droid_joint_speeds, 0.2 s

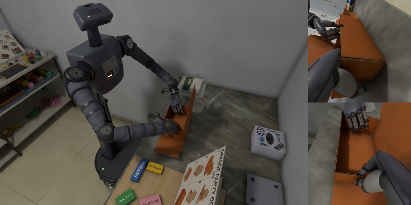R joints 60 27 -76 73 95 -62 -33, 522 -53 955, -28 0 -96, 28 96 -8, 0, tips 13 40 124, 17 50 125, 7 45 63, -10 43 56, -22 42 50. L joints 12 42 -33 102 67 -39 -75, 510 168 924, 57 -4 -82, -8 99 -11, 8, tips 15 -21 125, 22 -44 116, 6 -45 113, -11 -46 112, -28 -74 109. Torso joints 845. Base. Camera 795 -743 1875, -35 66 -67, 89 45 -3

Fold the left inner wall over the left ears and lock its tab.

[0.00, 0.00, 0.00, 0.01, -0.01, 0.00, 0.01, 1.00, 0.000, 0.000, 0.000, 0.000, 0.000, 0.000, 0.000, 0.000, 0.000, 0.000, 0.000, 0.000, 0.000, 0.000, 0.000, -0.02, 0.01, 0.01, 0.01, 0.01, 0.01, -0.01, 1.00, 0.000, 0.000, 0.000, -0.002, 0.010, -0.007, -0.003, 0.013, -0.012, -0.001, 0.006, -0.010, 0.000, 0.000, 0.000, 0.000, 0.000, 0.000, 0.00]
